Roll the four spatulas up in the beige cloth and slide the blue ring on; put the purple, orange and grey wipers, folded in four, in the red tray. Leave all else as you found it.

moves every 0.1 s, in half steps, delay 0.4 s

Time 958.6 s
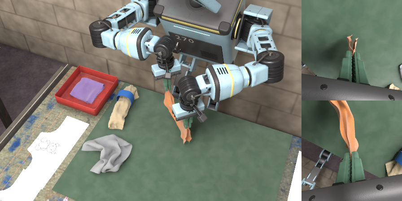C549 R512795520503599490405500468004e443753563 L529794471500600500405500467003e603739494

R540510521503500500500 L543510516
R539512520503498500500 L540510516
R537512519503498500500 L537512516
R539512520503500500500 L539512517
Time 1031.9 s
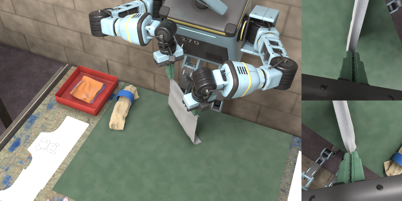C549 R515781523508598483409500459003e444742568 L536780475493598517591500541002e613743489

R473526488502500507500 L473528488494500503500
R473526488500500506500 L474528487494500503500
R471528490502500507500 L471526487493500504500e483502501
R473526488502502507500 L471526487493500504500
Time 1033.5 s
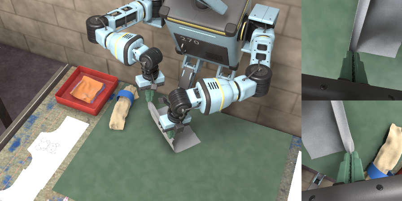C549 R491804512491599488409487460003e438753571 L512803465485599502591513540002e594752490

R473506488496500507500 L473508485496500507500
R471506487496500507500 L471508487496500507500
R470508488497500509500 L471506487496500507500
R474506490499500507500 L474506487496500507500
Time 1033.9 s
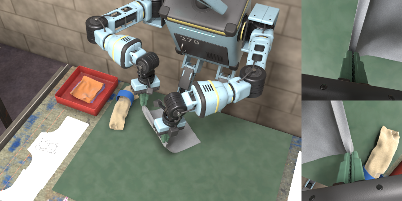C549 R486806509487598486410482460003e438754571 L507806462481598499590518540002e589755491

R484504493499500504500 L484504493
L496502496
hold
hold
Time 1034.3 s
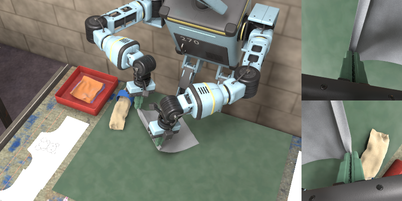C549 R479808506481597484412475460003e437754572 L500807459475597497589524539002e584757493

R511500505503500494500 L514502505503500494500
R524502512505500489500 L526502510505500489500
R529504513507502487500 L529502510504500487500
R529504513507502487500 L529504510505500486500
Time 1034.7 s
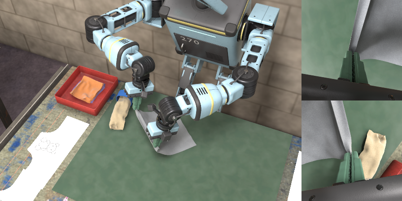C549 R477809506480596483412474460003e437755573 L498808458474596496589526539002e583758493

R529504513507500487500e501500499 L530504512505500486500
R529504513507500487500 L530504512505500486500
R527502512507500487500 L530504512507500487500
R527504512505500486500 L529504513507500487500
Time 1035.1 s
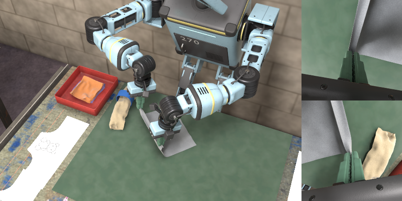C549 R482809508487598487410483460003e437756572 L503808461481598499590517539002e584757493

R527508512507500487500 L527508512505500486500e503492500
R527512512505500489500 L526512510504500487500
R524514512504500490500 L526512510504500490500
R524512512504500490500 L527512512505500489500
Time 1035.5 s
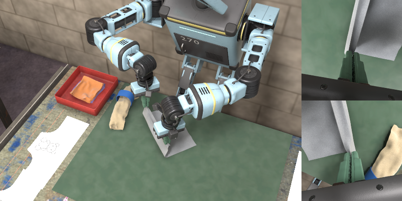C549 R489810511497600491409494460003e437757572 L510809463491600504591506540002e585757492

R524512512505500489500 L527514512505500489500
R524512512505500489500 L524512512504500490500
R524512512507500490500 L526512510504500490500
R527514512505500491500 L526512510504500490500
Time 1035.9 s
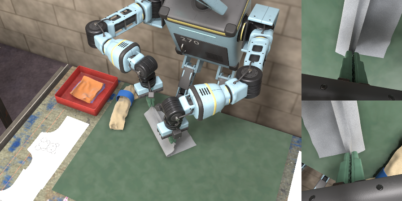C549 R495813513506600494409503460003e437760572 L516812466500600507591497540002e586756492

R523514511504500493500 L524514509504500493500
R520514511 L522516509501500496500
R520516511 L520516511500500497500
R519518509501500499500 L520516508500500497500
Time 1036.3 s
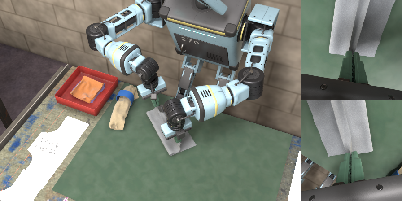C549 R500815516514599499409512460003e437763571 L521815468508599511591488540002e588757491

R520516508503500497500 L520516508
R520516508e507502493 L520516508500500497500
R520516511 L520516508
R519514509503500500500 L519516509
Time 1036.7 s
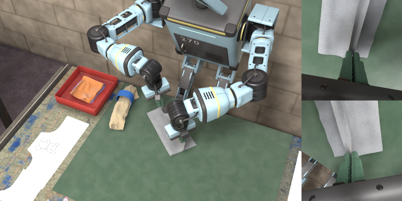C549 R505819518516599500409515460003e438766570 L526818471511599512590485540002e592759490

R519516509 L522516509500500497500
R517516508503500497500 L520514508e514498497
R511510505 L511508505
hold
